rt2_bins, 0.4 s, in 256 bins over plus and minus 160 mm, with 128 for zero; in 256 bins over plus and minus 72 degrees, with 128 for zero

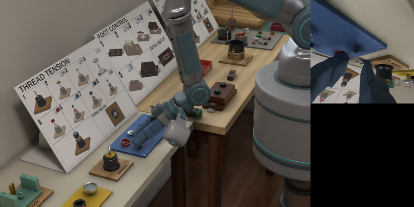R 450 314 44, 60 52 -61, -58 81 12, 25. Camera -345 1442 915, 47 -74 -47, -86 -51 -5

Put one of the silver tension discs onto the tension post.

0 136 171 161 128 128 138 200
